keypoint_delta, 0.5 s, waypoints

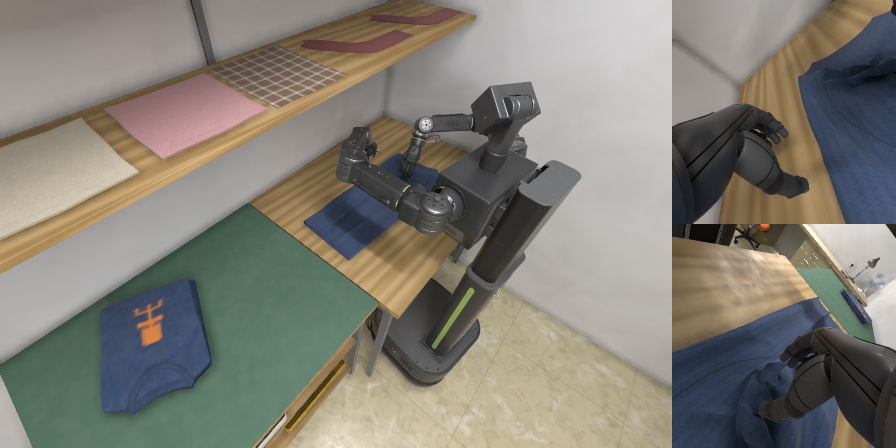R 352 906 1106, 0 100 -1, -47 -1 -88, 54, tips 13 6 105, 17 72 105, 3 73 105, -11 73 102, -23 74 92. L 176 906 1193, 0 100 1, -47 0 -88, 54, tips 13 -6 105, 18 -72 105, 3 -73 105, -11 -73 102, -23 -75 91. Base. Camera 1766, 2 75 66, 100 -2 0

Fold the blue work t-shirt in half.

R500500500502500504498500496t500499500i500500500m500500500r500500500 L500500499497500497501500505t500500500i500500500m500500500r500500500 B506474368
